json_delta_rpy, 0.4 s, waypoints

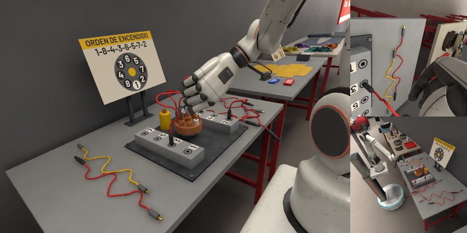R 501 -164 1077, 88 -5 -47, -16 91 -37, 15, tips 24 41 154, 24 93 156, 9 62 105, -14 57 94, -31 55 84. Base. Camera 96 358 1328, 61 -67 -43, -76 -65 -7

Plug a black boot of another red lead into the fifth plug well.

{"arm": {"position": {"x": 29.8, "y": 40.6, "z": 21.5}, "rotation": {"roll": -15.1, "pitch": 4.4, "yaw": 19.6}, "thumb": {"thumb_x": 0.3, "thumb_y": -0.4, "thumb_z": 0.2}, "index": {"index_x": -0.4, "index_y": 0.4, "index_z": 0.0}, "middle": {"middle_x": 0.0, "middle_y": 0.5, "middle_z": 0.0}, "ring": {"ring_x": -0.1, "ring_y": 0.1, "ring_z": 0.1}, "little": {"little_x": 0.3, "little_y": 0.0, "little_z": 0.1}}, "base": {"forward": 0.0, "left": -0.1, "turn_left": 0.0}}
